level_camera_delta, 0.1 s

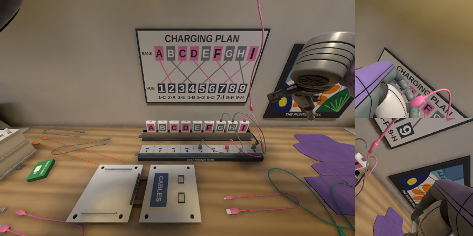R 387 189 329, 60 79 -8, 27 -11 96, 14, tips 15 27 125, 15 67 126, 6 44 74, -10 40 66. L 116 -90 358, 61 42 67, 74 0 -67, 4, tips 18 -33 106, 18 -60 108, 7 -45 63, -10 -43 56. Base. Head 0 33. Camera 441, 0 54 84, 100 0 0

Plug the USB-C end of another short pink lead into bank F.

R501500500500500500501t500501500i501500500m500500500r500500500 L501500500500500500496t501492496i502509495m500500500r500500500 B500500500
